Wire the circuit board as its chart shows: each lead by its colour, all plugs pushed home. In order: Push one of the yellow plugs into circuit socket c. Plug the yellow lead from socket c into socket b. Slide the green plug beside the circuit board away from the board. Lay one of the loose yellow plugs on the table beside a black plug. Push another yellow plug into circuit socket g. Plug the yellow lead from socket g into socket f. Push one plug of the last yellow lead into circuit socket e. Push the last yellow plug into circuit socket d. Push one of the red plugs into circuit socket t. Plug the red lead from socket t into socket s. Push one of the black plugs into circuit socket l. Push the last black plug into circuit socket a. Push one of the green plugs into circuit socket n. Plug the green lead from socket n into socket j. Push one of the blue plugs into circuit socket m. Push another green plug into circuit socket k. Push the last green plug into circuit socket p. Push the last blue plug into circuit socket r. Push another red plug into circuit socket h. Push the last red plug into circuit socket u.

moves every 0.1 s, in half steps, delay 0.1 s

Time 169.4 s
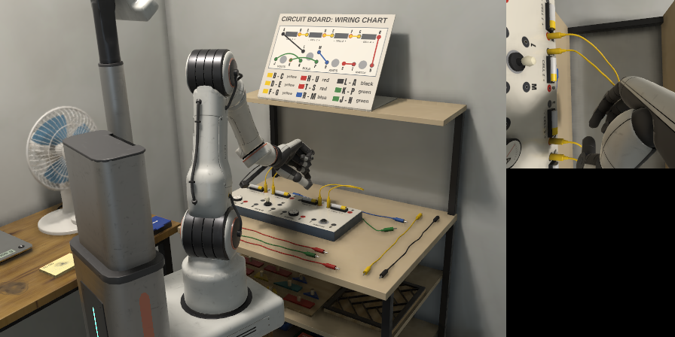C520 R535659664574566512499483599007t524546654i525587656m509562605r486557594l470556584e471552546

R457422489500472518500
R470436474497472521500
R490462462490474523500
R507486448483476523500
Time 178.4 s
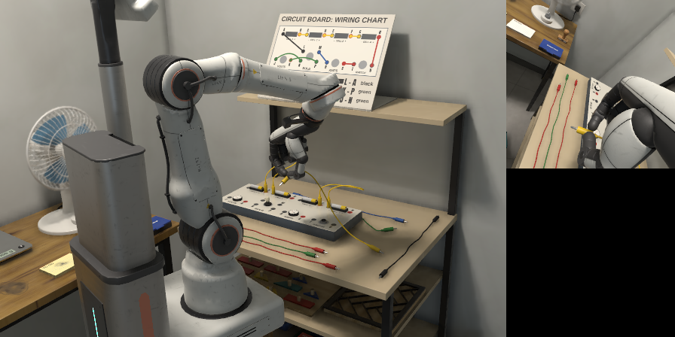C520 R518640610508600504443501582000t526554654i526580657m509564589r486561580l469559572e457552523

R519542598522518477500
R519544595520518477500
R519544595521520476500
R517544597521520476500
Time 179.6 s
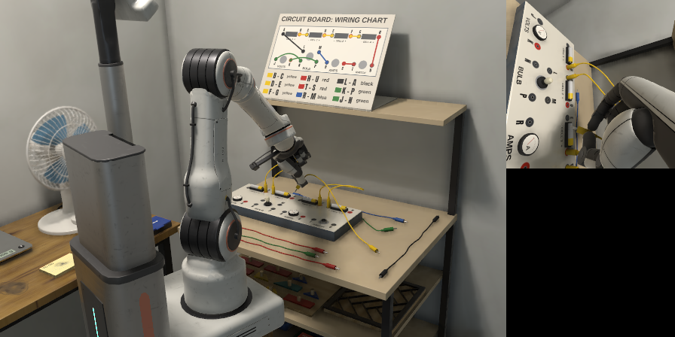C520 R530664663553584515478496597000t526554654i526580657m509564589r486561580l469559572e472552544

R501512535500512487500t500508496
R504526548499520480500
R501538554497524476500
R498536546498522477500
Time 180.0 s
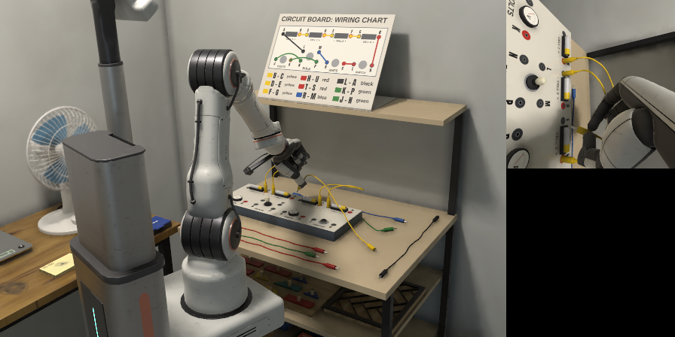C520 R532669671563578507490498600000t526554654i526580657m509564589r486561580l469559572e474555557

R498526530500516482500
R500512513
R497502503501502496500
Rr499501499
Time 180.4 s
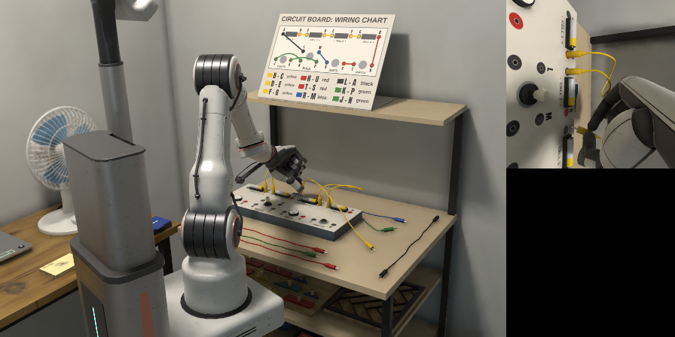C520 R532673676571571500500500600000t526554654i526580657m509564589r486561580l469559572e474558566

Rt499505498i501494497
R501498498500498500500t499503499i501495498
hold
R502500494t499504498m500500501r500500501l501500501
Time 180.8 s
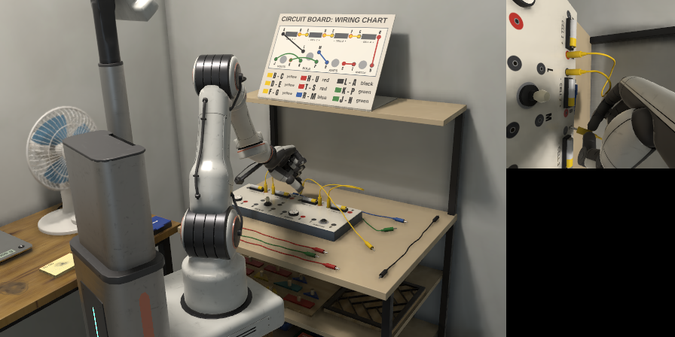C520 R532673677571571500500500600000t525553655i526580657m509564589r485561579l468559572e474558566

R503502487
R503506484
R501508490
R503508497
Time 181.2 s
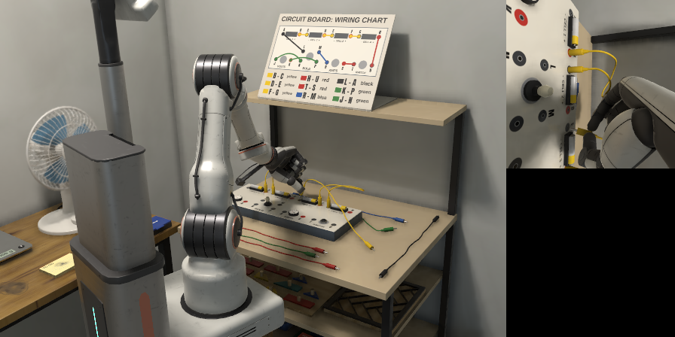C520 R532675674571571500500500600000t525553655i526580657m509564590r485561581l469559573e474558565

R507506504
R512506505
R512506505
R504502501
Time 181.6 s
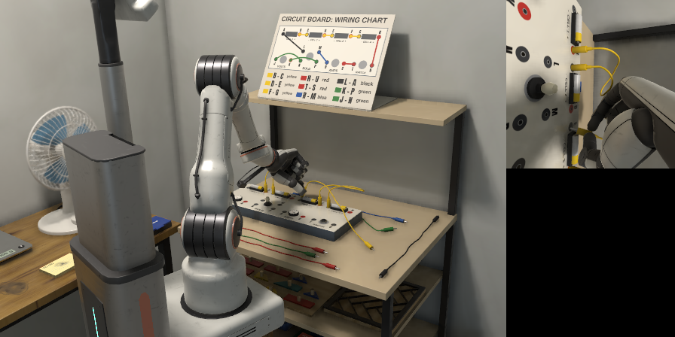C520 R534676676571571500500500600000t524553655i526580657m509564590r485561581l469559573e475559567

R493496496
R484494494
R483496496
R484500497t501505497i501495497r500500499
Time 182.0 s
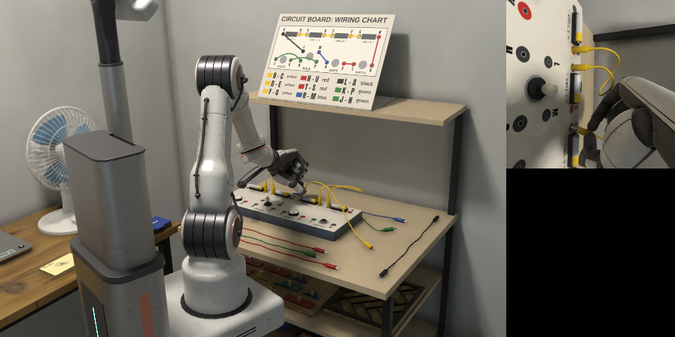C520 R532676675571571500500500600000t524553655i526580657m509564590r485561581l469559573e474559566

R486502498t501506497i501494497
R489504498t501507497i501493496m500500499l500500499
R494506498t502508497i502492496
Rt502509496i502491495
